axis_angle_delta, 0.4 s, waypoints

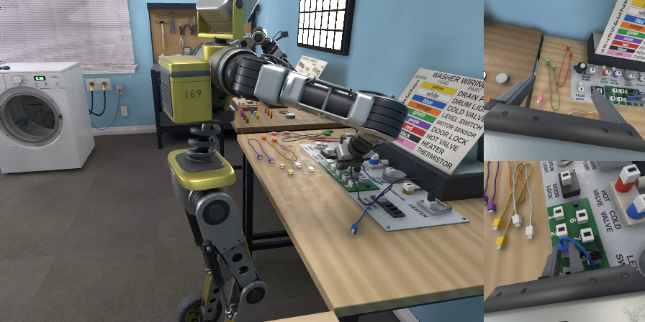R 448 -96 48, 13 63 -76, 98 -20 0, 17. L 482 336 313, 68 -21 -70, -30 -95 0, 110. Base. Camera -288 -957 515, 35 85 -39, 92 -38 0

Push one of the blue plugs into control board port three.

right position: 0.0 -0.2 -0.1; rotation: 0.98 -0.19 0.00 4.8; gripper: 0.0
left position: 0.0 0.0 0.0
base: 0.0 0.0 0.0
